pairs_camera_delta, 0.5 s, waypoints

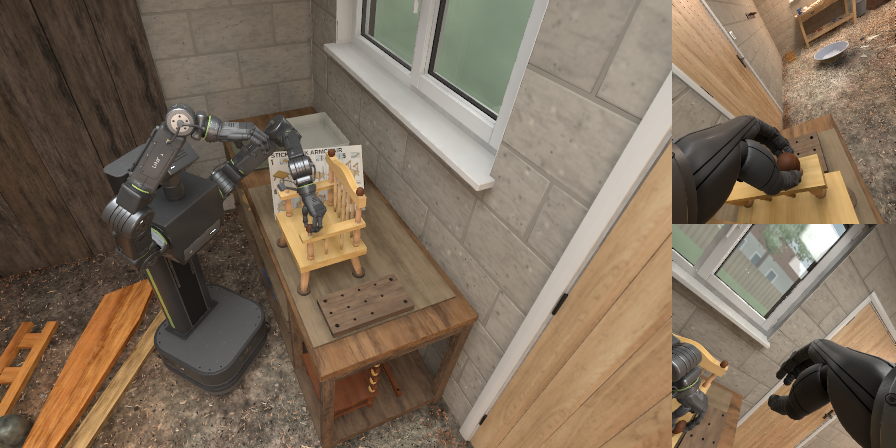R -201 -191 1048, 46 60 66, 87 -44 -20, 21, tips 12 23 104, 18 56 105, 3 57 105, -11 57 102, -23 58 92. L -87 13 1341, -16 81 57, -68 -51 53, 19, tips 14 -22 104, 20 -53 105, 5 -54 105, -8 -36 47, -18 -35 43. Base. Camera 1243, 2 -73 -68

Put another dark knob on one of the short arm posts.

R: position x=+0 y=+0 z=+0 grip=+1 thumb thumb_x=+0 thumb_y=+0 thumb_z=+0 index index_x=+0 index_y=-1 index_z=+0 middle middle_x=+0 middle_y=+0 middle_z=+0 ring ring_x=+0 ring_y=-1 ring_z=+0 little little_x=+0 little_y=-1 little_z=+0 | L: position x=-2 y=+15 z=+13 grip=-15 thumb thumb_x=+0 thumb_y=-10 thumb_z=-2 index index_x=+0 index_y=+4 index_z=-1 middle middle_x=-1 middle_y=+6 middle_z=-2 ring ring_x=+0 ring_y=+0 ring_z=+0 little little_x=+0 little_y=+0 little_z=+0 | base forward=+0 left=+0 turn_left=+0.0
